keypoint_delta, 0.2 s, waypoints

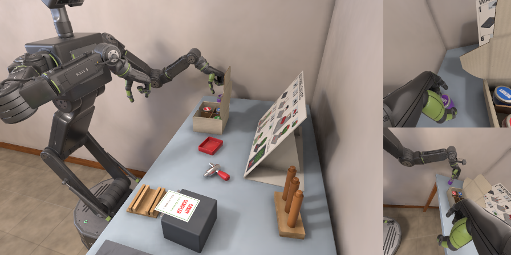R -225 355 858, -9 99 11, 77 0 63, 31, tips 16 15 124, 15 78 125, 7 44 75, -10 40 66, -22 40 59. L 123 468 1167, 12 96 -26, -98 7 -19, 32, tips 15 -15 124, 15 -79 125, 6 -44 74, -10 -40 66, -22 -39 59. Base. Camera 571, -3 51 86, 100 5 0

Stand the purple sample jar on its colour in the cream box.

R500500500504500503497500497t500499500i500499500m500500499l501500500 L520505544489499497488505504t500500500i500500500m500500500l500500500
